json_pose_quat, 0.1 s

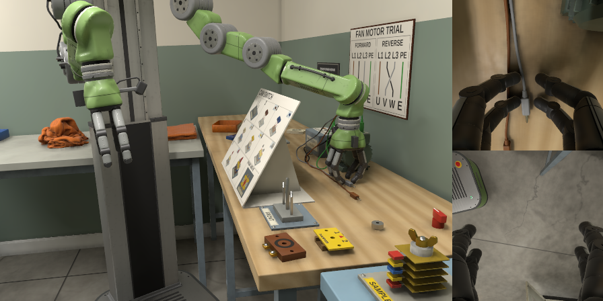R 554 -259 195, 8 6 -100, 98 -20 7, 126, tips 18 -74 147, 18 74 147, -18 74 147, -18 -74 147. L 604 397 17, -4 1 -100, 40 92 -1, 17, tips 18 17 147, 18 -17 146, -18 -17 147, -18 17 147. Base. Camera 1324 -475 381, -82 52 -24, 55 84 -4
{"right": {"position": [0.554, -0.259, 0.195], "rotation": [0.004, 0.772, 0.634, 0.050], "gripper": 0.126, "thumb": [0.018, -0.074, 0.147], "index": [0.018, 0.074, 0.147], "middle": [-0.018, 0.074, 0.147], "ring": [-0.018, -0.074, 0.147]}, "left": {"position": [0.604, 0.397, 0.017], "rotation": [0.020, -0.205, -0.978, -0.001], "gripper": 0.017, "thumb": [0.018, 0.017, 0.147], "index": [0.018, -0.017, 0.146], "middle": [-0.018, -0.017, 0.147], "ring": [-0.018, 0.017, 0.147]}, "base": [0.000, 0.000, 0.000]}

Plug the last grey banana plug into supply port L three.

{"left": {"position": [0.604, 0.398, 0.014], "rotation": [0.019, -0.205, -0.979, -0.001], "index": [0.018, -0.017, 0.147]}}
